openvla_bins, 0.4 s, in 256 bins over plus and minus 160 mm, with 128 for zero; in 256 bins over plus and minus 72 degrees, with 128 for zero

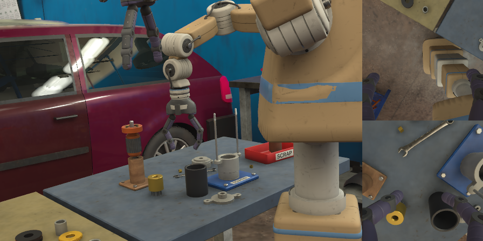R 9 76 1385, 8 98 20, 96 -2 -29, 57, tips 0 -37 146, 0 36 146. L -70 -116 839, 7 98 19, 31 -21 93, 126, tips 0 75 146, 0 -74 147. Base. Camera 470, -7 -98 -19

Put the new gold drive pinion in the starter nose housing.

77 153 87 128 128 128 116 128 128 128 128 128 128 128 128 127 128 128 128 255 128 128 128 128 128 128 128 128 128
